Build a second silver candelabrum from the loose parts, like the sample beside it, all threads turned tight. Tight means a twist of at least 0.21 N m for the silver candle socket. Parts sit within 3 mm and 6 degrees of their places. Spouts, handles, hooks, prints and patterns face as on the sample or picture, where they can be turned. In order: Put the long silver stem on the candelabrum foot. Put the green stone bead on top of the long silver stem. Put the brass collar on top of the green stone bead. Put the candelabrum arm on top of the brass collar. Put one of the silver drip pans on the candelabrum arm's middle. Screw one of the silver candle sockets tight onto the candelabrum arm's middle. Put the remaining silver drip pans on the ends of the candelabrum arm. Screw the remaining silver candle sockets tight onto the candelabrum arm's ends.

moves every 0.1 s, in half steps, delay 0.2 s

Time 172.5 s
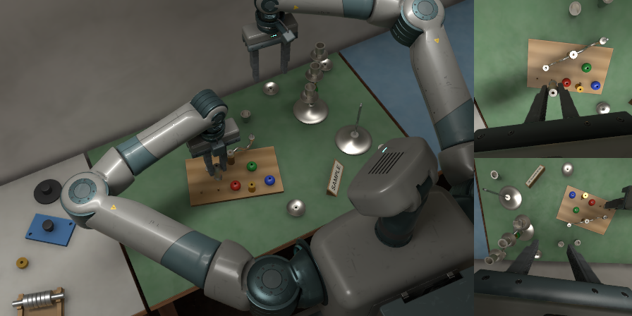C556 R514780507500600500405500469067e599725494 L476817457499600500592500540025e414753404

R614514574500512500500 L628462553500494500500
R614514576500512500500e587520510 L628464553501494498500
R614514576500512500500e582516506 L627462555501494498500
R612514575500512500500 L627462555503494499500
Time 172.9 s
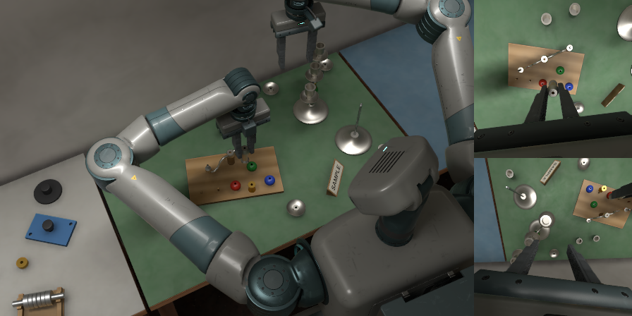C556 R532782519500600500403500475067e615728497 L496810466499600500590501543025e428749422

R612512575502512501500 L627462555502494501500
R612514575503512499500 L628464553502494501500
R609514572501512498500 L626464553500494500500
R604514568501512498500 L626464553501494498500e618470563
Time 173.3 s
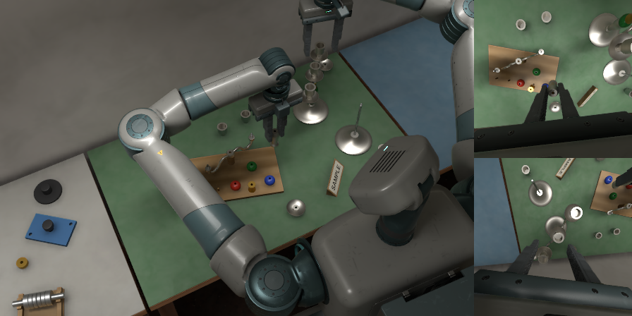C556 R550785532499600500402499482067e628731497 L517805475499600500589501546025e446744436

R588510559500510500500 L623464554501494498500
R568506544500508500500 L624464552503494499500
R544502527 L624462552503494499500
L624462552
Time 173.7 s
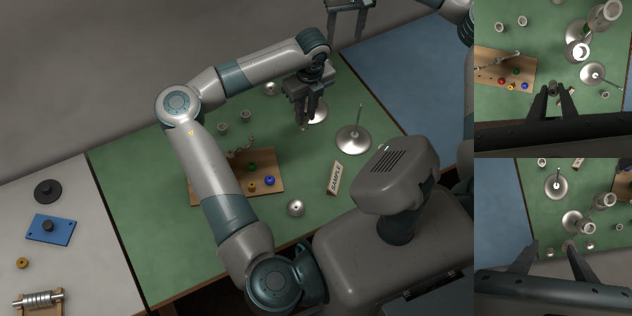C556 R566787543499600499401499488067e637734496 L537799484499600499587501549025e465739446

L620464551503494499500
R501498498503500499500 L616464550
L600470542503496499500
L578476532503496499500
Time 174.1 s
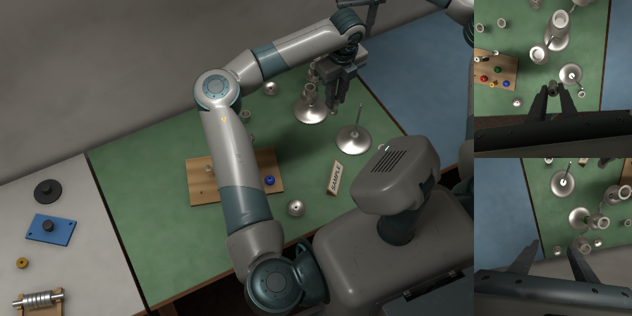C556 R570788546499600499401499489067e638735496 L557794493499600499586501552025e487736452

L550484521
hold
L508494503
hold
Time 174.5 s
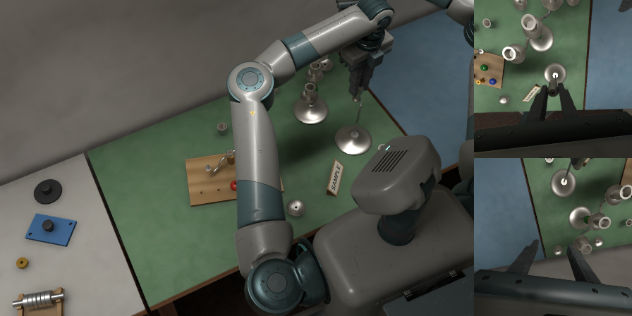C556 R570788546500600500401500489067e638735496 L570790498500600500585500553025e499735453

hold
hold
hold
hold
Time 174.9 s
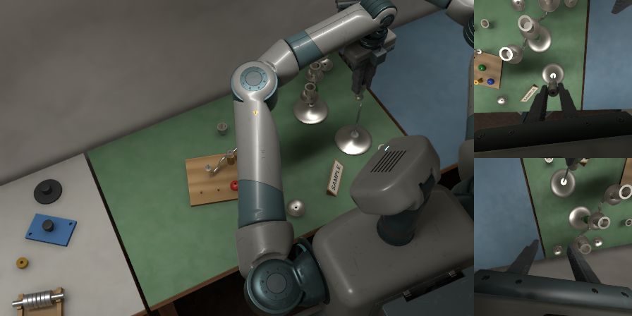C556 R570788546500600500401500489067e638735496 L570790499500600500584500554025e499735453

R499496496
R498494493 L496498494
hold
hold
L497496497
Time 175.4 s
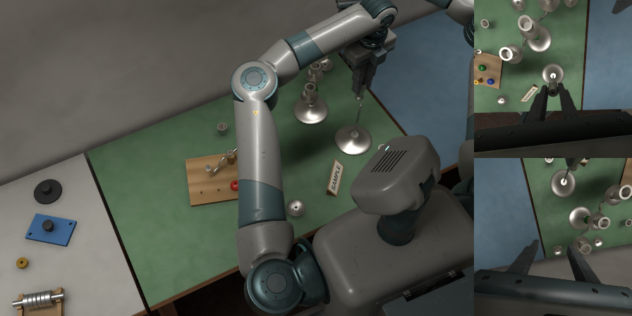C556 R570787546500600500401500489067e638734496 L570790499500600500584500554025e499735453

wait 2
L504500489
L508504484
L509508480e504500501
L508510482
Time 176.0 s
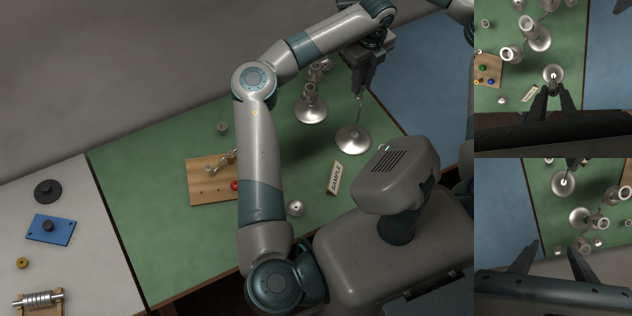C556 R570787546500600500401500489067e638734496 L570790498500600500584500554025e499735453

L504510487
R499498497 L503512491
L499512496
L499514497
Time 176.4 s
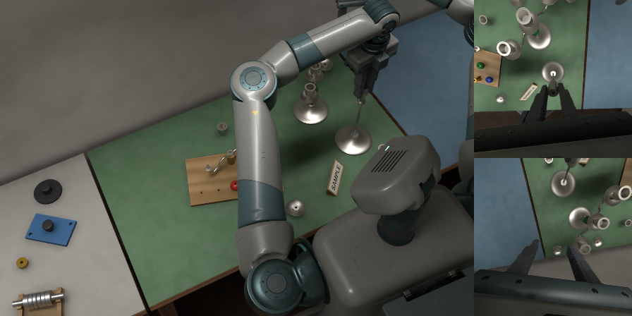C556 R570787545500600500401500489067e638734496 L571792496500600500584500553025e498735453

L499520497
L499528496
L499542496
L499556496
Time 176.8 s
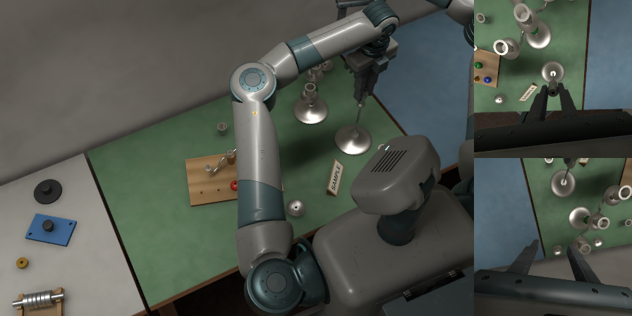C556 R570787546500600500401500489067e638734496 L572795496500600500584500554025e498737453

L497574497
L497588497
L499598497
L499600497e498556506
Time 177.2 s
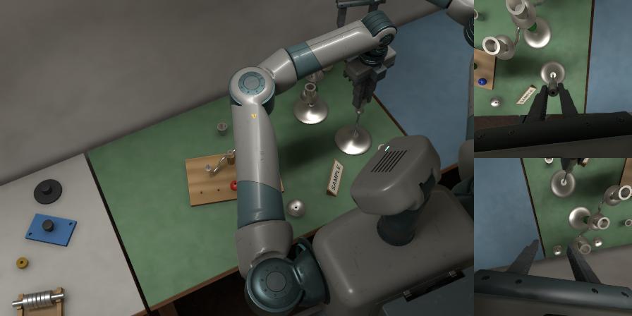C556 R570787546500600500401500489067e638734496 L572805496500600500584500554025e497744455

Re494496500 L499592497500500500500
L497578497
L497560497
L499548497
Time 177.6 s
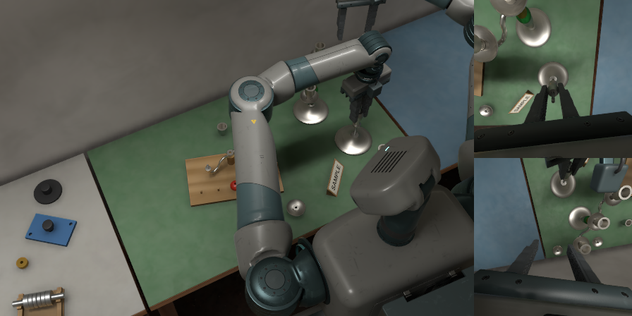C556 R570787546500600500401500489067e638734496 L572821496500600500584500553025e497752455

L499532497
L499520497
hold
hold
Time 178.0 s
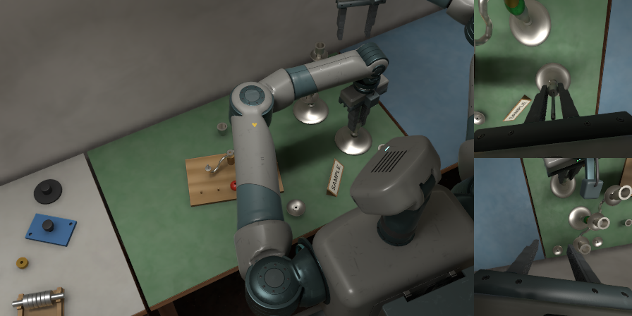C556 R570787546500600500401500489067e638733496 L571829496500600500584500553025e497756456

hold
L499500497500500500517
hold
hold
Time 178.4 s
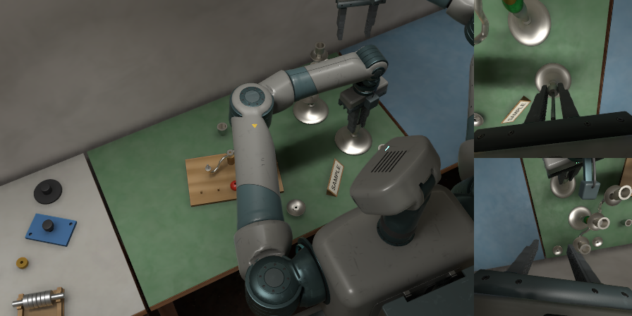C556 R570787546500600500401500489067e638733496 L571830496500600500584500554033e496756456

hold
L499494496
L499480496
L499460497
L499428497
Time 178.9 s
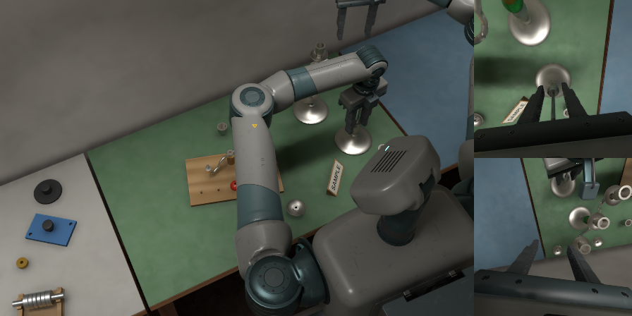C556 R570787546500600500401500489067e638733496 L571830496500600500584500553042e497756456

L499398497
L499374496
L499360496
L496354494e509416486
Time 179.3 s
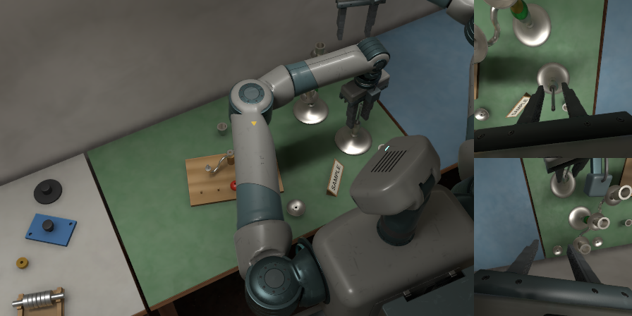C556 R570787546500600500401500489067e638733496 L571818496500600500584500554042e497749455

L486356491
L460374482
L429402474
L400456464
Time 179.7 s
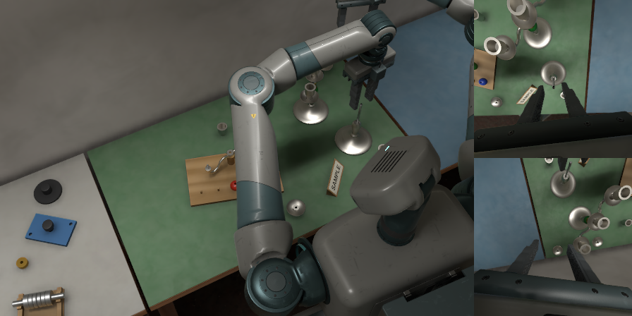C556 R570787546500600500401500489067e638733496 L570795496500600500584500553042e496735453

L383504459
L377544457
L377564457500500500503e374542473
L379572457e378546468
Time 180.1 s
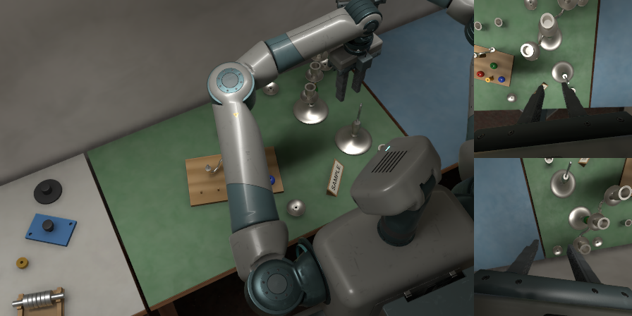C556 R570787546500600500401500489067e638733496 L555789491500600501584500554042e479735449

L380576456e381546460
L380574456e384550455
L378576455497500501500
L379574457
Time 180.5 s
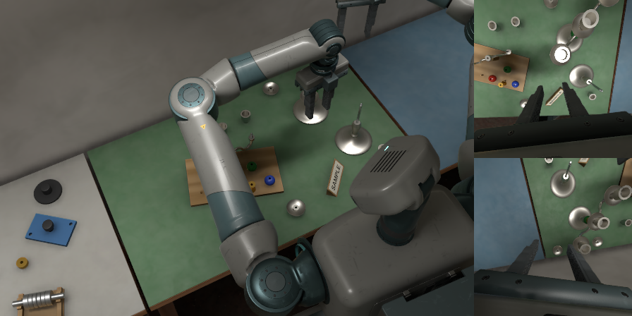C556 R570787546500600500401500489067e638734496 L536800485500600501584499554045e458742443

L379576457
L379576457
L379576457
L387576460
